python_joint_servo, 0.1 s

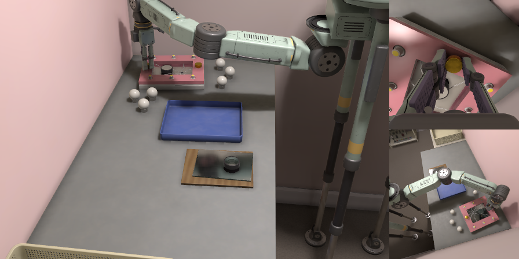R joints -12 98 88 59 -96 -95 -80, 852 -196 60, 0 0 -100, 54 -84 0, 25. Torso joints 581. Base. Camera 433 1373 860, 12 -81 -57, -99 -14 -2
arm.servo_j([-0.216, 1.705, 1.542, 1.029, -1.671, -1.663, -1.392])
arm.gripper.move(0.025)
torso.move(0.581)
base.move(0.000, 0.000, 0.000)

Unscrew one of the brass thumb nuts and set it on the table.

arm.servo_j([-0.218, 1.717, 1.563, 1.031, -1.692, -1.652, -1.870])
arm.gripper.move(0.014)
